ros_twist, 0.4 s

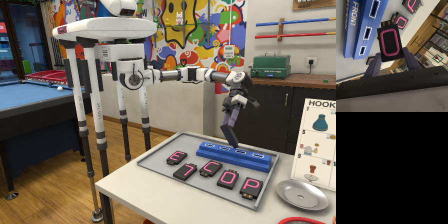R 760 98 155, 14 -70 -70, 78 -36 51, 53. Base. Camera 1197 -616 477, -71 64 -30, 68 73 -4

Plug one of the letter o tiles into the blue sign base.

twist: {linear: {x: 0.064, y: 0.037, z: 0.019}, angular: {x: -0.13, y: 0.47, z: 0.56}}
gripper: {position: 0.042}
cmd_vel: {linear: {x: 0.000, y: 0.000}, angular: {z: 0.000}}
